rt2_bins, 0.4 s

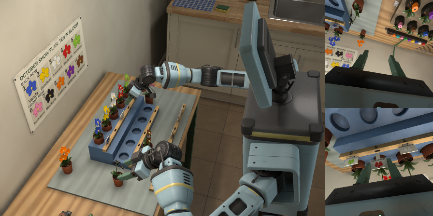R 687 -245 989, 50 0 -86, 0 100 0, 46. L 491 287 1131, 75 5 -66, -7 100 0, 59. Base. Camera 155 993 2124, 20 -72 -66, -96 -29 2

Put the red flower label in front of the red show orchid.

0 130 128 114 128 128 128 154 128 128 128 128 128 128 119 128 128 128
